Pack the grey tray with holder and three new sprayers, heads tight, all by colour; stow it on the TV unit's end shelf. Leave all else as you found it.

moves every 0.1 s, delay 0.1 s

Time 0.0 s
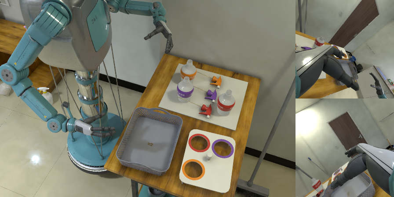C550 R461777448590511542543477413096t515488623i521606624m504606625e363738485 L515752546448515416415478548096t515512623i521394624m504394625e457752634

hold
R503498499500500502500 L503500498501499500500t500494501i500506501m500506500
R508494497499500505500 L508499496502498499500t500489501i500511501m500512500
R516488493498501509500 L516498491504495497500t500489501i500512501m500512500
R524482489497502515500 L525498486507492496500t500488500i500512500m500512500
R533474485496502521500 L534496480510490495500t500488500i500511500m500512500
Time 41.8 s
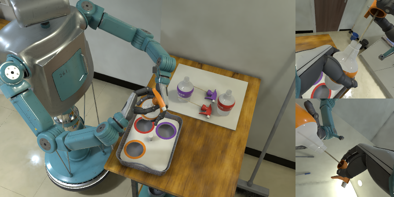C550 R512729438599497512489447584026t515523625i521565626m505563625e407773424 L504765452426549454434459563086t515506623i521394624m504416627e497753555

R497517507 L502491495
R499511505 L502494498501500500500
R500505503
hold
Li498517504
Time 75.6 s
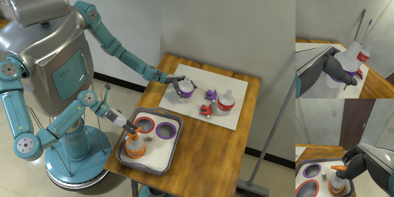C550 R485775444545585527563491423041t515519624i521575625m504575625e395751401 L557816525558534426422500438079t515502625i521402627m504414625e453793589

R503491494494492507500 L495479503506502499500
R503489492491489510500 L489474506513503498500
R505487490489484514500 L481480509520505496500e506484532
R506486489488480517500 L476489512526506495500e505482534
R506488489488477517500 L474494513530507495500
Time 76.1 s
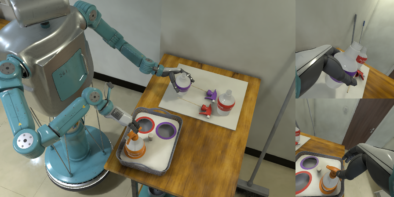C550 R486771439523595520579494439042t515519624i521575625m504575625e398743400 L550806529556548433419517444079t515502625i521402627m504414625e455788600

R504493489488475516500 L474494512531508495500
R503499490490474515500 L474495511530508495500
R503504491492472513500 L475497510530508495500
R504508492494471511500 L477498509531508495500e508481517
R504510493496470509500 L478499509531508495500i500514502m500510499e510482513
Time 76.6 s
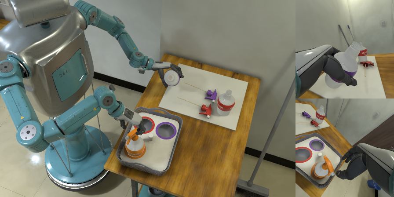C550 R487769434490599505598511482042t515519624i521575625m504575625e405733401 L537805536554574460416548475079t515502625i521403627m504414625e457778614

R505514495497469507500 L480500508530508495500e509486509
R505519495499468505500 L481501507530508496500e507490506
R506526496500468502500 L482502506531508496500e507492503
R506532497502469499500 L482503506531508496500
R506533499502473497500 L482503505530508496500
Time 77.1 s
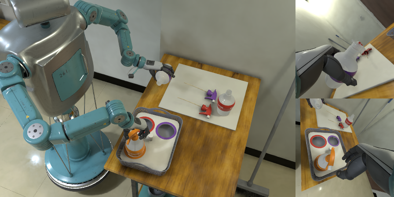C550 R490780431481598493591520537042t515519624i521575625m504575625e409735404 L526806541558581497420557519078t515502625i521404627m504414626e462771619

R505529499502477497500 L483503506530508497500
R504521499501484498500 L483504506531509497500
R503514499501490498500 L483505505531509496500
R501507500501495499500 L483506505531509496500
R500502500500498500500 L483506505531508497500e503503496
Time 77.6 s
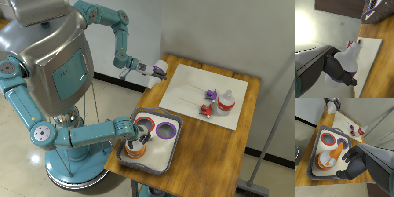C550 R492791430488599492575515564042t515519624i521575625m504575625e411743407 L517807546566569531430540559078t515502625i521404627m504414626e463771618

L484506506530508497500
L484506506530509497500t501480502i499511502
L484507506531509497500
L484507506531509498500
L485508507531509498500
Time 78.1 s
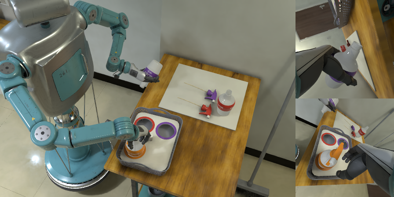C550 R492792430488599491575515565042t515519624i521575625m504575625e412743408 L509810550576541551443502582079t515502625i521402627m504414626e463773616

L486508507530509497500
L486508507530509497500
L485508507530509497500
L486508507531509497500t501481502i499514502e500503497
L486508507531509498500e500502497
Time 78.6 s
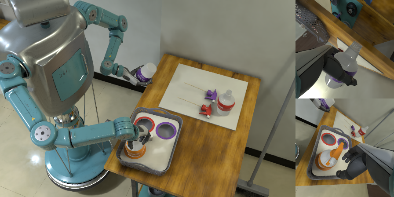C550 R492792430488599491575515565042t515519624i521575625m504575625e412743408 L501812553586507551456458580079t515502625i521402626m504414626e462775614

L487508508530509498500e499502498
L487508508530509498500
L488508508530509497500
L488508508530509497500
L488508508531509497500
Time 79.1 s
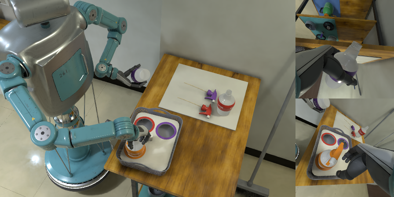C550 R492792430488599491575515565042t515519624i521575625m504575625e412743408 L495816557593479531465422552078t515502625i520404627m504414626e461776614

L488508508531509498500
L489508508530510498500
L490507508530510497500t499482502i500511502m501510499
L490507508530509497500
L490507508530509497500
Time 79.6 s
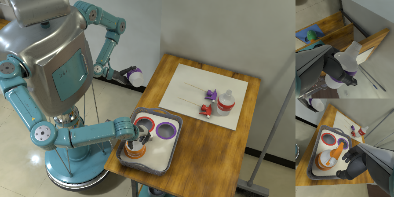C550 R492792430488599491575515565042t515519624i521575625m504575625e412743408 L489819559594466497466406508079t515502625i521403627m504414626e459777614

L491507507530510498500e502498501
L492507507530510498500
L492507507530509497500e495498505
L492507506530509496500e492499506
L493507505530510497500
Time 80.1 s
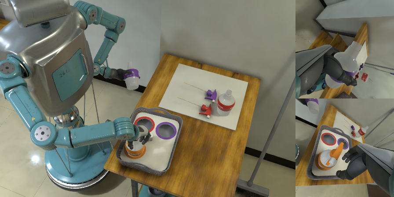C550 R492792430488599491575515565042t515519624i521575625m504575625e412743408 L484823562589473463459417463079t514502625i521402627m505414626e458776616

L494507505530510497500
L496508504530510497500
L497508503531510497500
L499509501530510496500
L500510500530510496500
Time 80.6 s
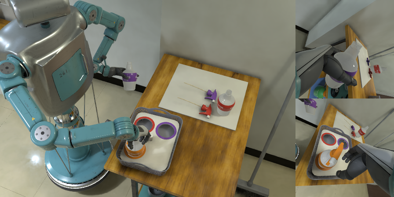C550 R492792430488599491575515565042t515519624i521575625m504575625e412743408 L481828563578497438445449433079t514502625i521402627m505414626e458774618

L501510498530510496500
L502510498529509497500
L502510498526508497500
L502508498521507497500
L501506499515506498500t501482502m499509499
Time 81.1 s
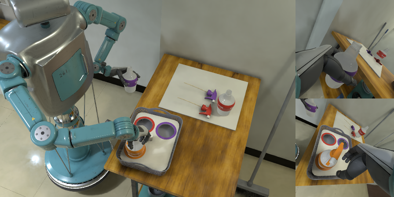C550 R492792430488599491575515565042t515519624i521575625m504575625e412743408 L481835562568526432431490428079t514502625i521402627m505414626e459774617

L501504499510504499500
hold
L500500500501500500500
hold
L500500500
hold
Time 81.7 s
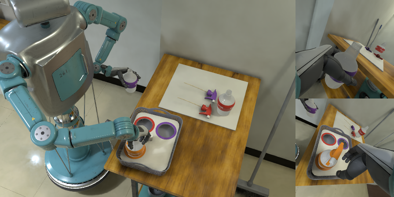C550 R492792430488599491575515565042t515519624i521575625m504575625e412743408 L481836562565534432428500431079t515502625i521402627m503414626e460774617

B503504505
B509512514
B516522526
B523531536
B528538545
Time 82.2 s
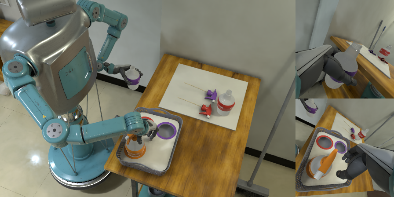C550 R505792439488599491571515569042t515519624i521575625m504575625e422743411 L486836570569534436432500427079t515502625i521402627m503414626e462774622

B532544552
B535549557
B537552560
B537553561
B537552561
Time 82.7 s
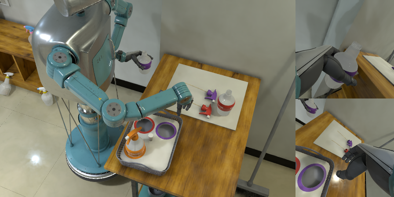C550 R549792480490599489555515582042t515519624i521575625m504575625e471743434 L504837604581534452449500414079t515502625i521402627m503414626e468774649

B535549558
B532544553
B528538545
B523531537
B517523528
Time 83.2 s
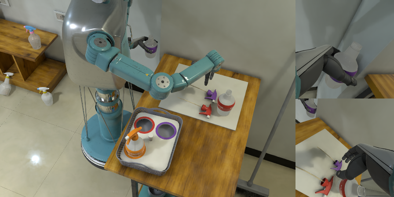C550 R582792527492599486537515591042t515519624i521575625m504575625e517743468 L512837640589534469467500406079t515502625i521402627m503414626e469774677

B510514517
hold
hold
hold
hold
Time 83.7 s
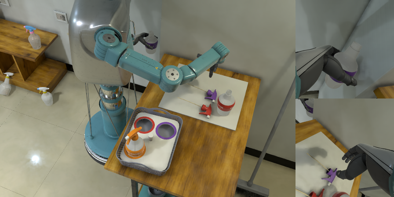C550 R587791537493599486534515593042t515519624i521575625m504575625e527743479 L513836647590534473471500404079t515502625i521402627m503414626e468774685

hold
hold
hold
R500506500
R500513500
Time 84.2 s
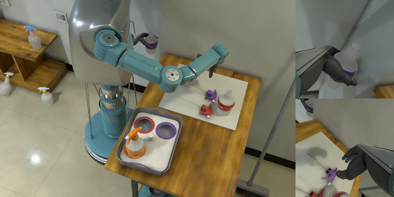C550 R587792538493599486534515593042t515519624i521575625m504575625e527743479 L513836647590534473471500404079t515502625i521402627m503414626e468774685

R500525499
R501533498
R501538499500499500500
R501536499
R501528500
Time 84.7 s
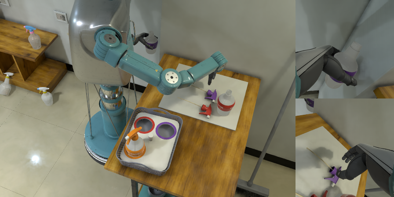C550 R587807537493599486533515593042t515519624i521575625m504575625e526749481 L513836647590534473471500404079t515502625i521402627m503414626e468774685

R500518499
R500509500
hold
hold
hold
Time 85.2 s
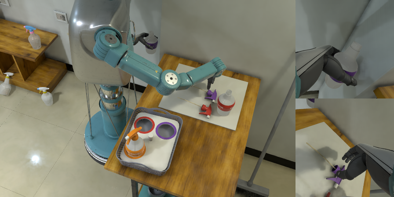C550 R587814537493599486533515593042t515519624i521575625m504575625e525753483 L513836647590534473471500404079t515502625i521402627m503414626e468774685

R501503498
R501509497
R501517496
R501523496500501500500
R501525497 Lt500482502i499511502m501509499
R501523499t500503500i500497500m500498500
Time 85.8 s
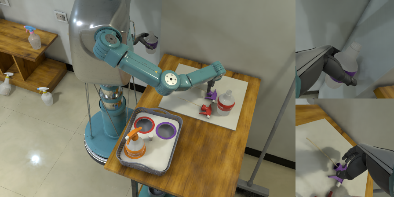C550 R588821535493599486533515593042t515519624i521575625m504575625e525756485 L513836647590534473471500404079t515502625i521402627m503414626e468774685

R500518500t500505500i500495500m500495500
R500512501i500495500
R500506500t500504500i500495500m500495500
Rt500503500i500495500m500495500
Rt500503500i500495500m500495500
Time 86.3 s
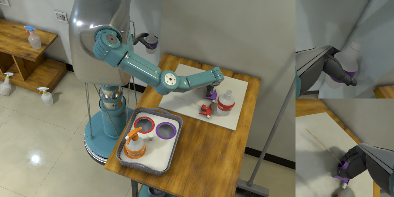C550 R588829535493599486534515593032t515523624i521570625m504570625e524759489 L513836647590534473471500404079t515502625i520402626m504414626e468774685

R500500500t500501500i500498500m501500500
Rt500508498i500496498m500499499
Rt501514497i500493498m500498499
R500499500t501516496i499491497m500496498 L499500500
R500495500i499490498m500495499 L495503499
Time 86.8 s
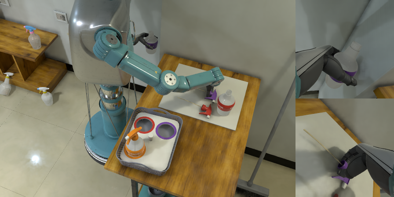C550 R588829535493599486534515593029t515524624i521568625m504568625e524759489 L513836647590534473471500404079t515502625i520402626m504414626e468774685

R500488500e502493493 L488506498
R500478500e502488488 L478511497
R500468500m500495498 L469516496
R500457500 L458522495e471515484
R500449500 L450526494e458515479
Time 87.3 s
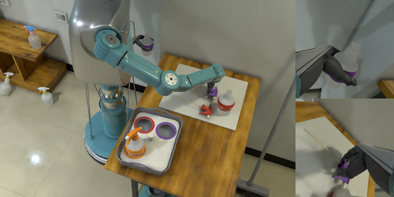C550 R588820535493599486534515593028t515525624i521568625m504568625e525755484 L504841646590534473471500404079t515502625i520402626m504414626e464778682

R500445500 L445528493e454514474
R500446500 L446528493e456513470
R500454500 L452525496e465511471
R500464500 L465518499
R501474500 L498496502
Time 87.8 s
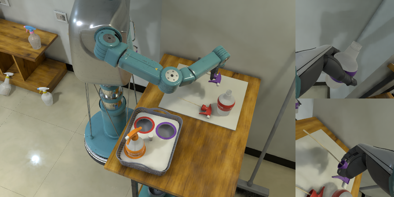C550 R588793535494599486534515593027t515525624i521568625m503568625e527743478 L477855643590533473471500404080t515502625i520402626m504414626e442785667

R501483500 L528474501
R501493501 L534458492e509480532
L523452481e497480523
L513455478e491485514
R499500499 L509462481e490489507
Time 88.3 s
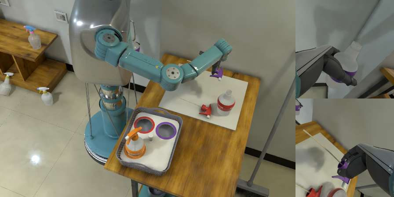C550 R588785535493599486534515593027t515525624i521568625m503568625e528740478 L484842639590535473471499404080t515502625i520402626m504414626e443779676

R500500500 L507474486e491493503
L504483491e493496501
L501492496e496498500
hold
hold
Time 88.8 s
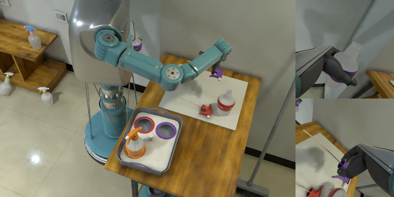C550 R588785535493599486534515593027t515525624i521568625m503568625e528740478 L488829633590534473471500404080t515502625i520402626m504414626e439775678

hold
hold
hold
B499497496
B495491486
B490482472
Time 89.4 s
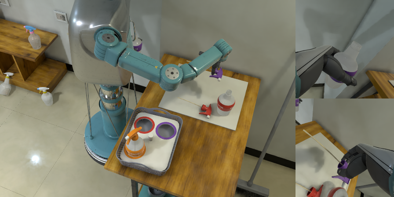C550 R588785534493599486535515593027t515525624i521568625m503568625e527740477 L488829632590534472470500405080t515502625i520402626m504414626e439775678

B485472458
R499500497501500499500 B481465447
R499500498 Lt500481502i501511502 B478459438
B475456431
B473454428
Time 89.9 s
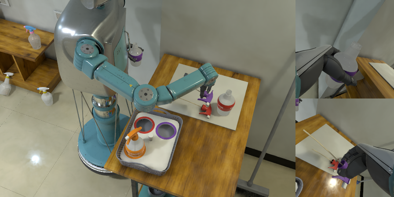C550 R567785491491599488551514585027t515525624i521568625m503568625e501740450 L488829606583534455453500412079t515502625i521402626m504413626e448775663

B474454428
B475456432
B478461439
B481467448
B486474460
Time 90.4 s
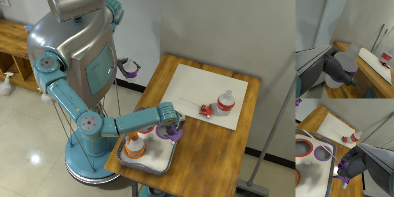C550 R528785440489599491571514569027t515525624i521568625m503568625e452740417 L481829572569534436432500427079t514502625i522403627m504413626e456775637

B491483473
B496493488
R502500502499500501500
R502500502
Lt502481502i499510502
